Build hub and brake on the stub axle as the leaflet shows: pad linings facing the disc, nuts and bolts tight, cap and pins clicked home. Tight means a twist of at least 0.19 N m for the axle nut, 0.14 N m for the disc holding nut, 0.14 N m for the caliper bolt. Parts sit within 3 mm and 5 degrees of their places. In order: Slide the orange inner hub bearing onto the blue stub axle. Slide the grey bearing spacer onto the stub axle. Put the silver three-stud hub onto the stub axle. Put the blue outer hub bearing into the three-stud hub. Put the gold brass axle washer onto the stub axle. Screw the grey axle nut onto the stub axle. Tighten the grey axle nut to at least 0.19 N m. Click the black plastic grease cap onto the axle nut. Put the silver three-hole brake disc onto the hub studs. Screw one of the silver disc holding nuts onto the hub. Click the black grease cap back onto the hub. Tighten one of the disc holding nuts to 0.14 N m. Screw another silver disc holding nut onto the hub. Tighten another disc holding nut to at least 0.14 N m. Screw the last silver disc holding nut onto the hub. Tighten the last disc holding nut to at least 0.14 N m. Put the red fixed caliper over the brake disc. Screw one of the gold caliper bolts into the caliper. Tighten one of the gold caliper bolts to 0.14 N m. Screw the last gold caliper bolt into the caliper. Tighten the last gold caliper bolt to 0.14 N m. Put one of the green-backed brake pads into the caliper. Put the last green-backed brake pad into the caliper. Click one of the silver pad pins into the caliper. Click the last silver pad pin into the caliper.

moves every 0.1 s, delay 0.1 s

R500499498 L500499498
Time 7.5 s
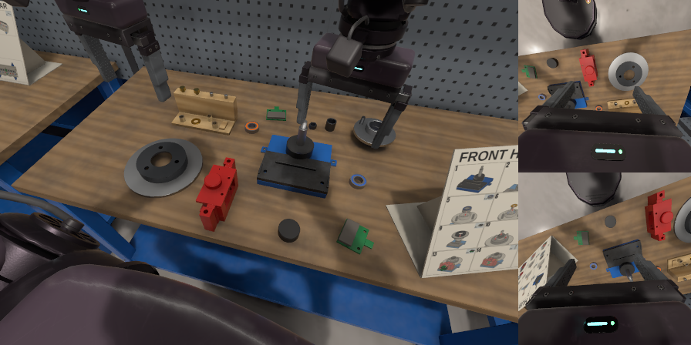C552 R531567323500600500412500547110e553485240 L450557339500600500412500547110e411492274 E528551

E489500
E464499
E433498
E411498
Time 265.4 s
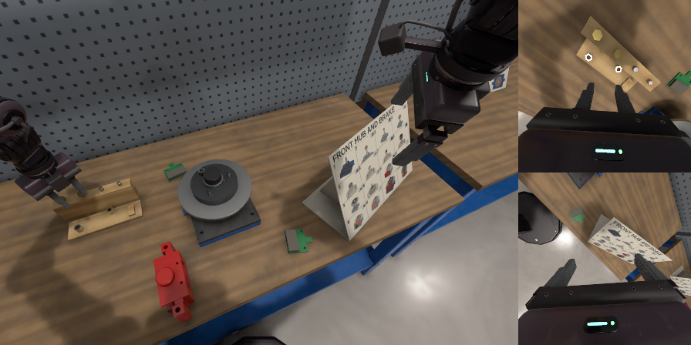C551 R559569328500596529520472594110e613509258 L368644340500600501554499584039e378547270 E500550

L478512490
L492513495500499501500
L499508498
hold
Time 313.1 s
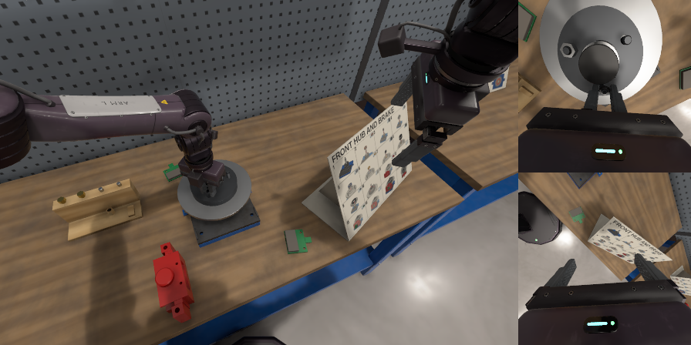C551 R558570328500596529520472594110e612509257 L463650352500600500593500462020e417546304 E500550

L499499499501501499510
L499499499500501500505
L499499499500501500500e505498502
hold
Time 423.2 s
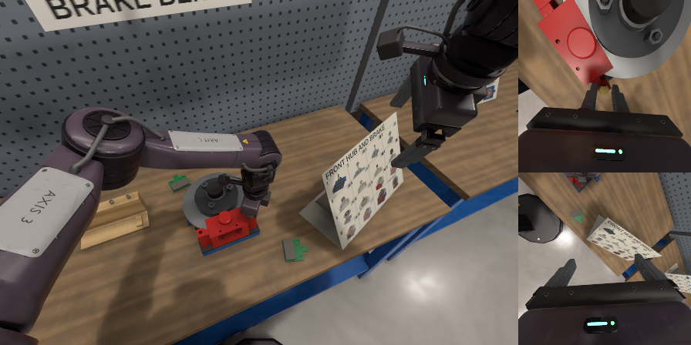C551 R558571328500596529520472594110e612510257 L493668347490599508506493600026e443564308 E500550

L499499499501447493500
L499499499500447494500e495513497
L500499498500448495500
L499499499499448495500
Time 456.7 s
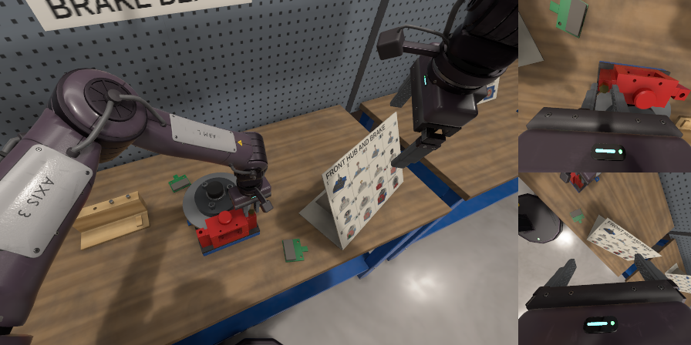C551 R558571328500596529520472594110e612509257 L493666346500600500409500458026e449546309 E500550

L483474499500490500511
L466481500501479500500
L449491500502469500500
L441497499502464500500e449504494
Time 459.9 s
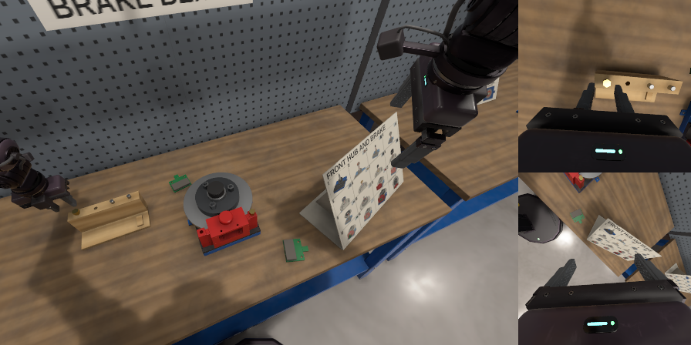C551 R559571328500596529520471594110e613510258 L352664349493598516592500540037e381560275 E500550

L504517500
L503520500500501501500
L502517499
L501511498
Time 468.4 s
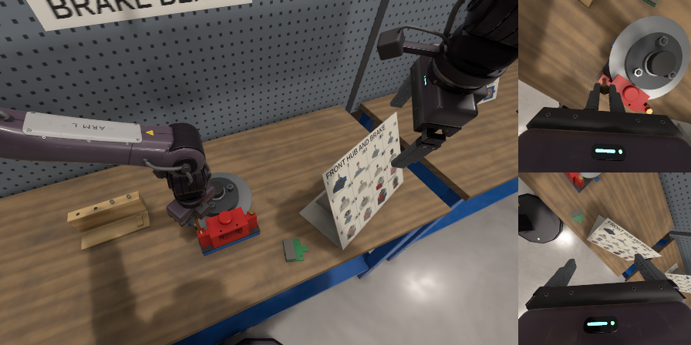C551 R559571328500596529520472594110e612510258 L456650331485598510561501579016e408544300 E500550

L500515499
L499522499501500500500
L499525499
L499525499
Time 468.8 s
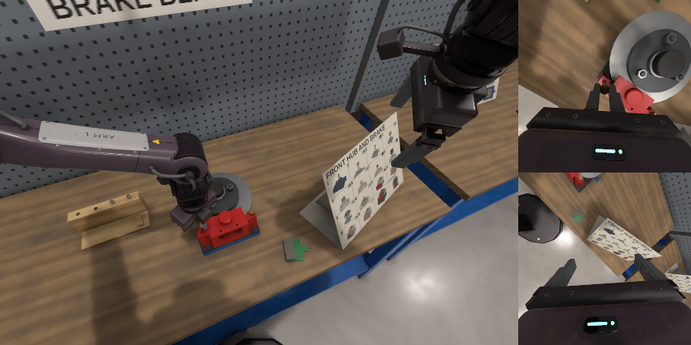C551 R559571328500596529520472594110e612510258 L456659331485598511561501580016e409550301 E500550

L499522499
L499515499
L499509499
L500506499
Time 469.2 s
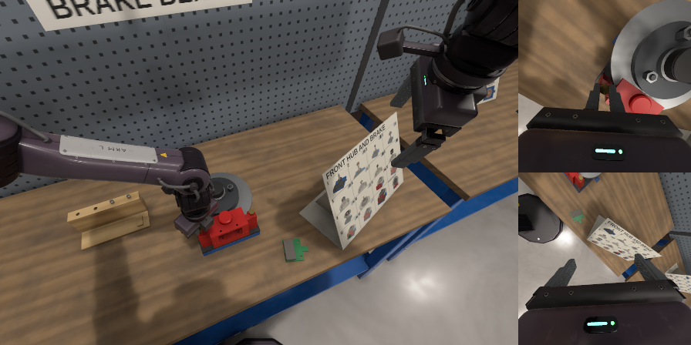C551 R559571328500596529520472594110e612510258 L456667331485598511561500580016e411554302 E500550

L499505499e504501502
L499503499
hold
hold
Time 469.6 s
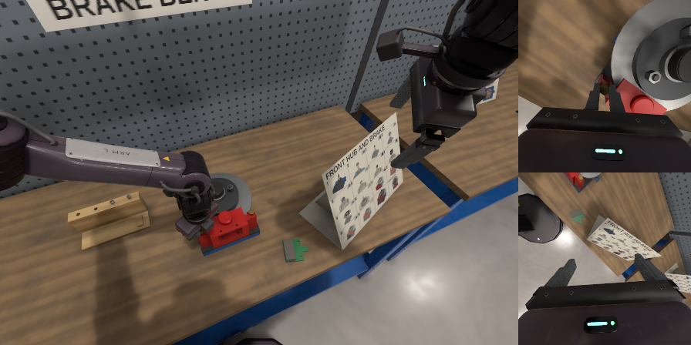C551 R558571328500596529520471594110e612510258 L456669331485598511561500579016e411555303 E500550

hold
L499500500500500500510
hold
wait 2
L499500499
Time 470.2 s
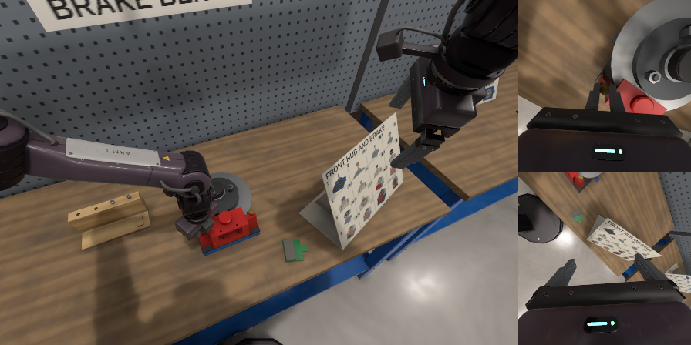C551 R559571328500596529520472594110e612510258 L456669331485598511561500579026e411555303 E500550

hold
L499499498501497499500
L500499498502485497500
L500499498502472495500
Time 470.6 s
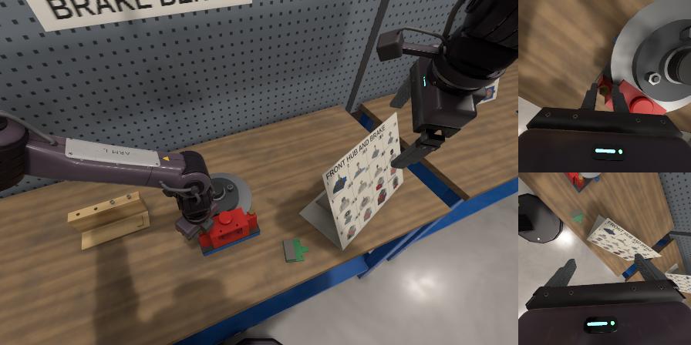C551 R559571328500596529520472594110e612510257 L456669331486598511557499582026e410556302 E500550

L499499499503460494500
L499499500503452493500e492511495
L499500499503449492500
L499500499502448493500
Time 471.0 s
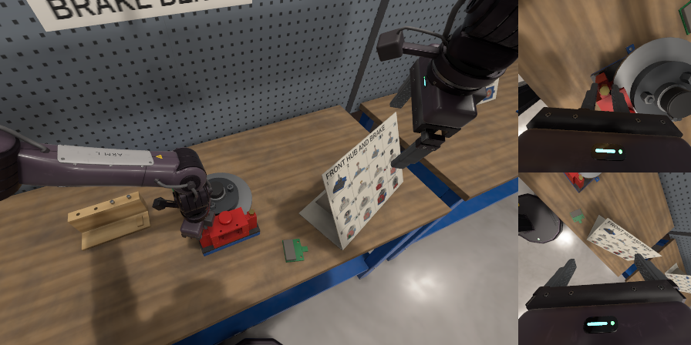C551 R559571328500596529520472594110e612510258 L456668331490599507496492600026e406560299 E500550

L499499499501448493500e493512494
L500499499501448494500
L500499499500448495500
L500499499499450495500e495508495
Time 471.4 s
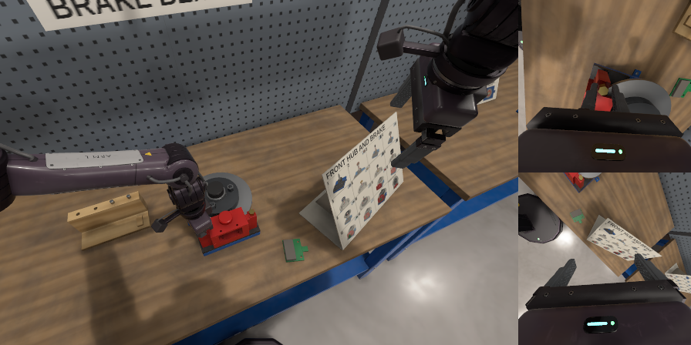C551 R559571328500596529520472594110e612510258 L456668331495600503425494566026e402566296 E500550

L499500499499457496500
L500500499499468497500
L500499499499483499500
hold
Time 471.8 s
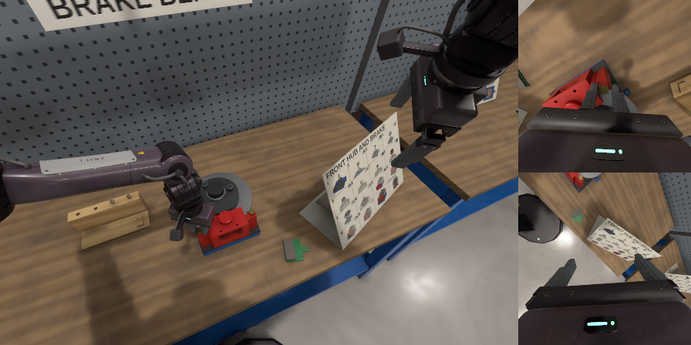C551 R559571328500596529520472594110e612510258 L456669331500600500401500515026e400568294 E500550

hold
hold
L500499498
L501499498500500499474
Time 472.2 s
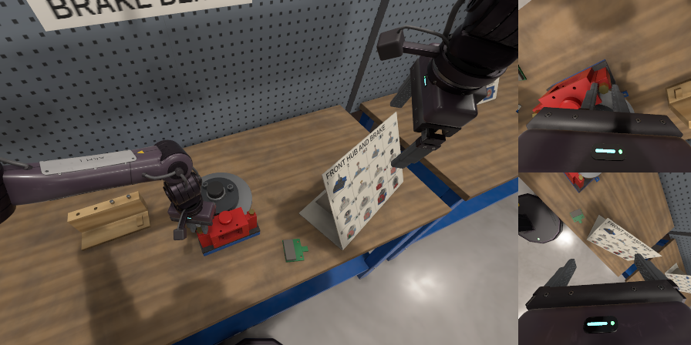C551 R559571328500596529520472594110e612510258 L456668331499600500401500513026e400568294 E500550

hold
hold
hold
hold
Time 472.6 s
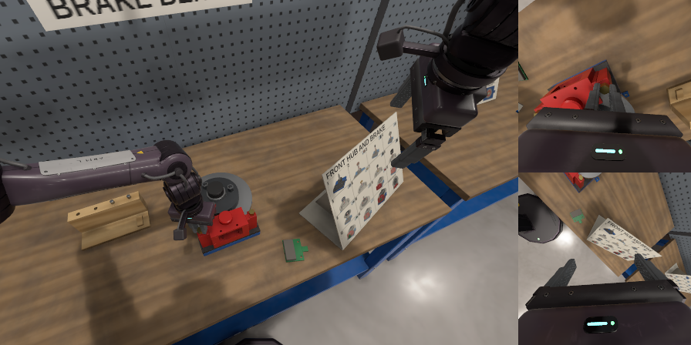C551 R559571328500596529520472594110e612510258 L456668331500600500401500513016e400568294 E500550

hold
L499499499501503500500
L499499499501523500500
L499499499500544501500
L499499499500553501500e506488507
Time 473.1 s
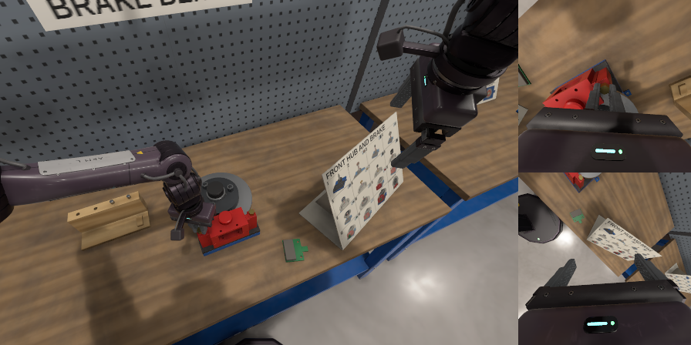C551 R559571328500596529520472594110e612510258 L456668331500600500407500537016e401567295 E500550

L499499499500554500500
L499499499501554500500
L499500499501554500500e505488505
L498500499500555500500
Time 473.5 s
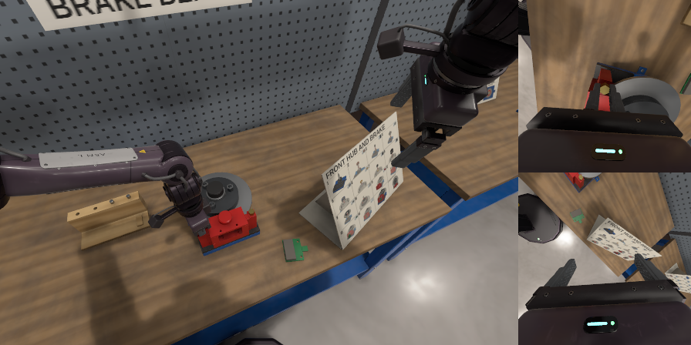C551 R558571328500596529520472594110e612509258 L456668331500600500464500593016e402561297 E500550

L498500500500555500500
L498500500501554501500e508488506
L498500500501554500500
L498500500500554500500
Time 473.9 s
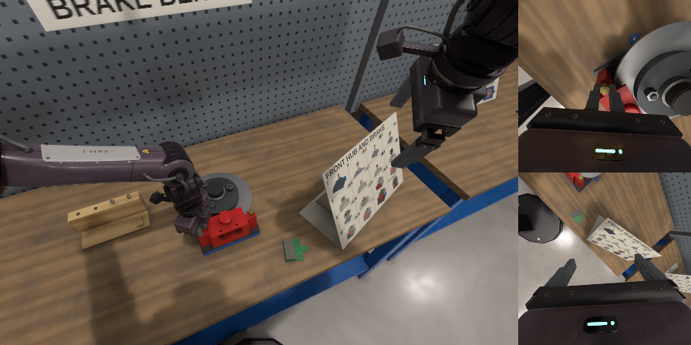C551 R558571328500596529520471594110e612510258 L456669331500600500545500589016e404556299 E500550

L498500501501554500500e505495503
L499500501501554500500e503500502
L499500501501555500500e503500502
Re498500501 L499500501501555500500e500502500
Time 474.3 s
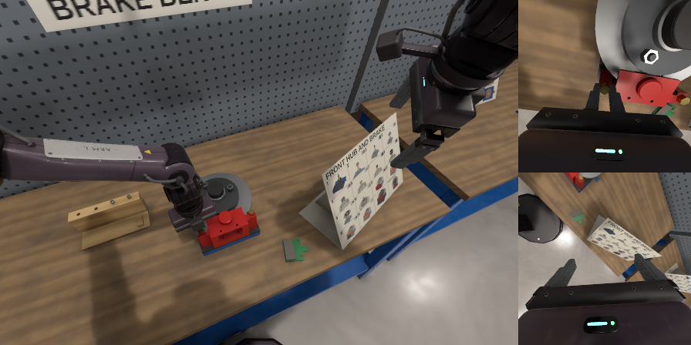C551 R559571328500596529520472594110e612510258 L456668331500600499596500527016e406554300 E500550

Re498497501 L499500501501554500500e501502500
Re500498501 L499500501501554500500e500502500
L500500501501555500500e501503500
L500500501501554500500
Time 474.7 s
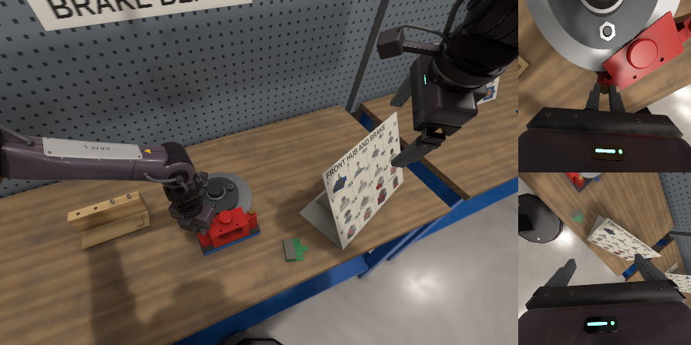C551 R559571328500596529520471594110e612509258 L456669331500600500585500447016e405555299 E500550

Re499500502 L500500501501554500500e501500501
Re499501502 L500500501500554500500e501502500
L500500501500554499500e501503501
L501500500500555499500
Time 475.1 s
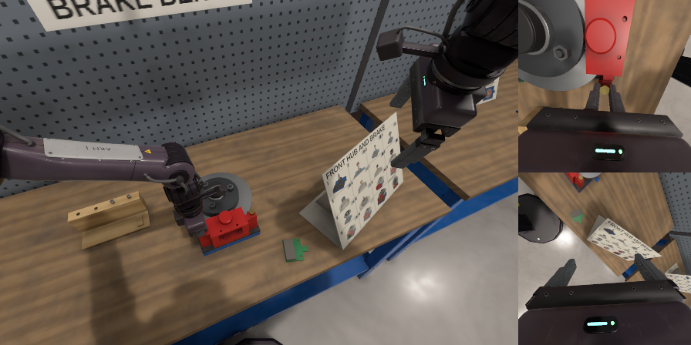C551 R559571328500596529520472594110e612510258 L456668331499600500518500402016e406554300 E500550

L501500500500555500500
L501500500500554500500
L501500500500550499500
L500499499500532500500
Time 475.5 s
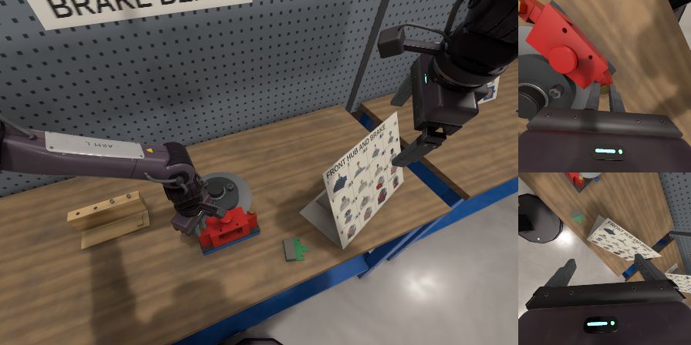C551 R559570328500596529520471594110e612509258 L456668331500600500440500420016e409549301 E500550

hold
L500499499
hold
L500499499500500500510
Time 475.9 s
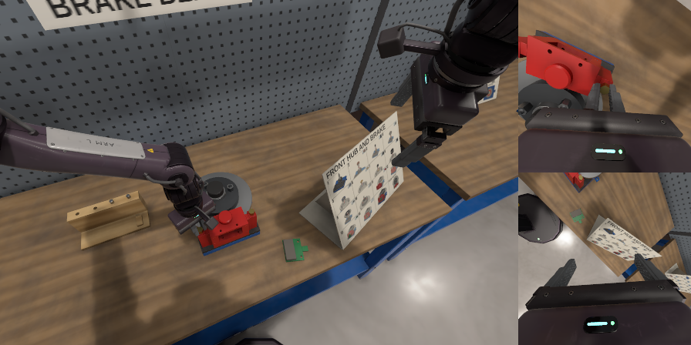C551 R559570328500596529520472594110e612509257 L456668331500600500426499432016e409548301 E500550

hold
hold
hold
hold
hold
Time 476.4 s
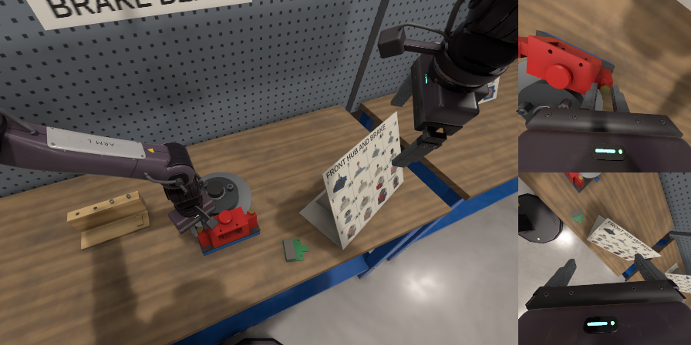C551 R559570328500596529520472594110e612509257 L456668331500600500426499432026e409548301 E500550

L500500499501496500500
L500500499501476500500
L499500498500454500500
L499500498500445499500
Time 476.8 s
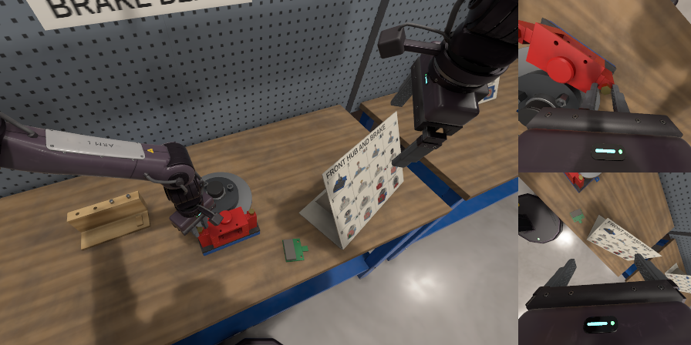C551 R559570328500596529520472594110e612509257 L456668331500600500455500411026e407551300 E500550

L499499499500443499500
L499499499500443500500
L499500499500443500500
L500500498500443500500
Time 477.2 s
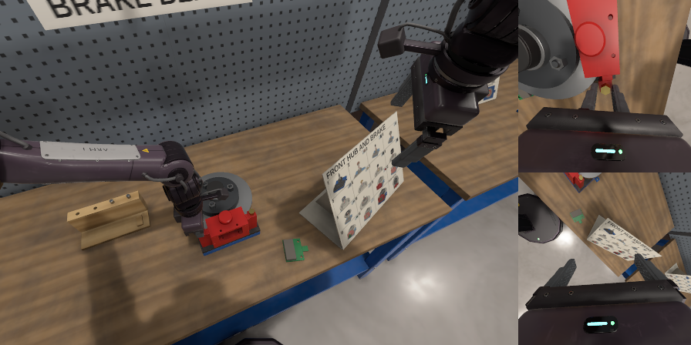C551 R559570328500596529520472594110e612509257 L456668331500600500540500408026e403558298 E500550

L500499499500443500500
L500499499500443500500
L499500499500443500500e500510498
L499500499500444500500
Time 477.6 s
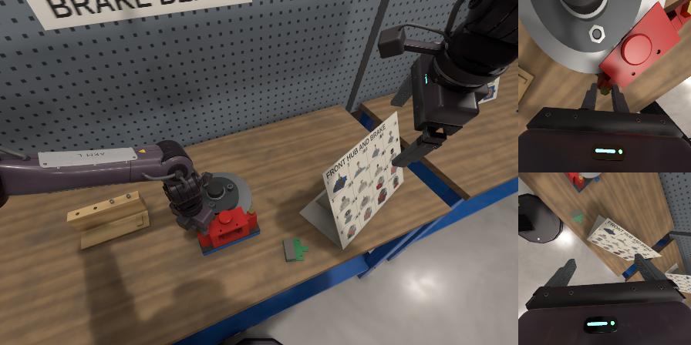C551 R559570328500596529520472594110e612509257 L456668331500600500596500471026e401564296 E500550

L500499499500443500500
L500500498500443500500
L500499499500443500500
L500499499500443500500
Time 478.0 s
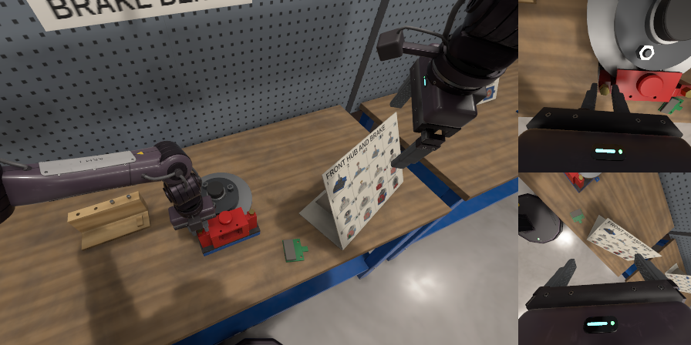C551 R559571328500596529520472594110e612510257 L456669331500600500584500555026e400569293 E500550

L499500499500443501500e500507498
L500500499500443500500
L500499499500443500500
L500499498500443500500
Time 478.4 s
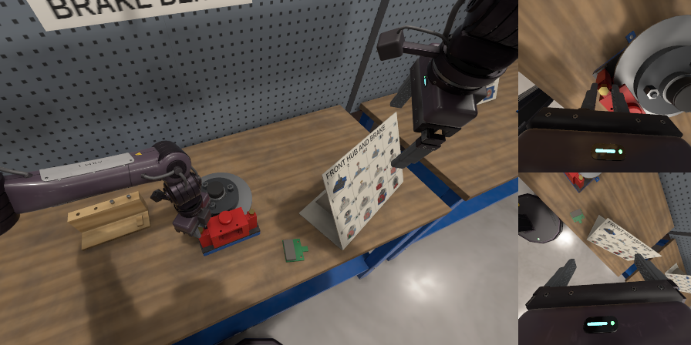C551 R559571328500596529520472594110e612510257 L456669331500600500512500599026e399573292 E500550

L500499499500443500500e502507499
L500500499500443500500e502500502
L500500499500443500500
L500499499500443500500e502499502
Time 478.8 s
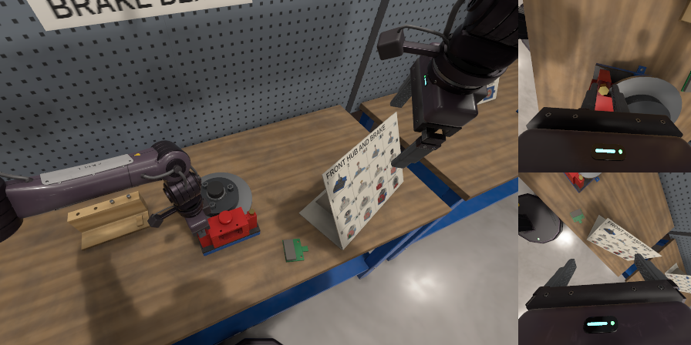C551 R559571328500596529520472594110e612509257 L456668331500600500431500573026e399575291 E500550

L499499498500447500474
L500499499500467500500
L500500498500489500500
hold
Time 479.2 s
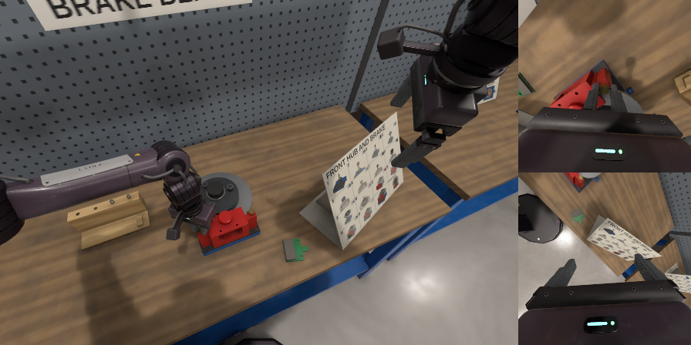C551 R559571328500596529520472594110e612509257 L456668331500600500405500530017e399576291 E500550

hold
hold
L499499499500504500500
L499499499500523500500e502493504
L499499499500543500500
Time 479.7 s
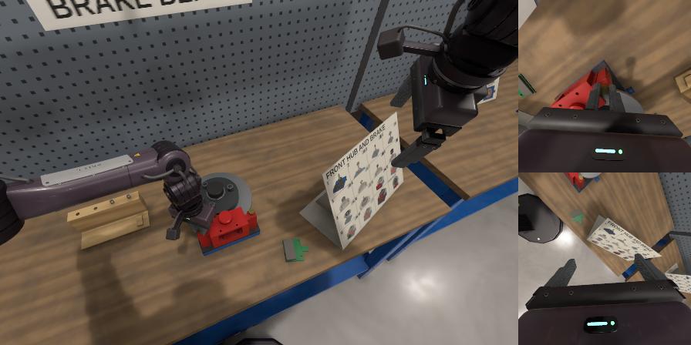C551 R559571328500596529520472594110e612509257 L456669331500600500410500544016e399574291 E500550

L499499499500552500500
L499499499500554500500
L499499500500554500500e503489506
L499499500500553500500
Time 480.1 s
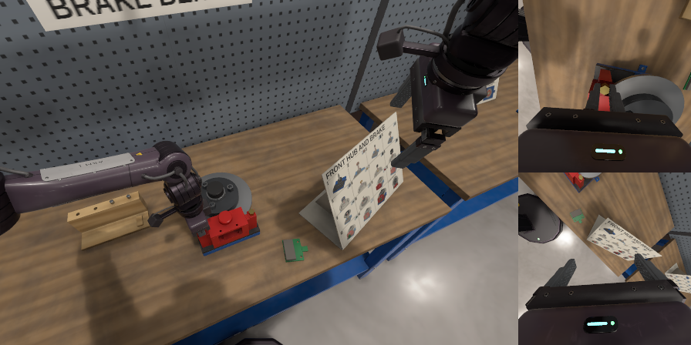C551 R559571328500596529520472594110e612509258 L456669331500600500470500595016e400570293 E500550

L499499500500553500500
L499499500500553500500e503488505
L499499500501554500500
L499499500501554500500
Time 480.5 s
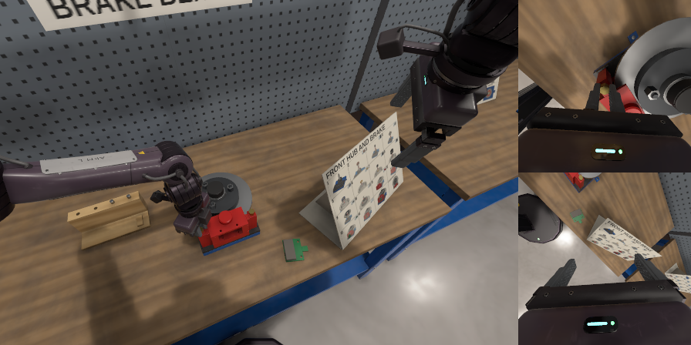C551 R559571328500596529520471594110e612509258 L456669331500600500549500587016e401566295 E500550

L499499500500553500500
L499499500500553500500e506488506
L499499500501554500500
L499499501501554500500
